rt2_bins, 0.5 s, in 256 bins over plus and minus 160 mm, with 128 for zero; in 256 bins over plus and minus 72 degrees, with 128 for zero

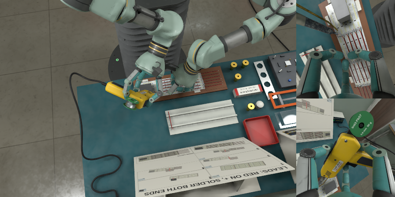R 539 -121 201, 63 -53 -57, -65 -76 0, 63, tips 0 -42 146, 33 18 146, -34 20 146. L 461 33 36, 2 -32 -95, -99 -14 2, 13, tips 0 14 133, 13 -7 133, -13 -8 133. Base. Camera 859 -129 951, -38 5 -92, 18 98 -2

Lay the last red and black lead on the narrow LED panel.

0 126 127 123 128 128 128 168 128 128 128 128 128 128 128 128 128 174 121 133 144 135 199 232 128 128 128 128 128 128 128 128 128 128 128 128
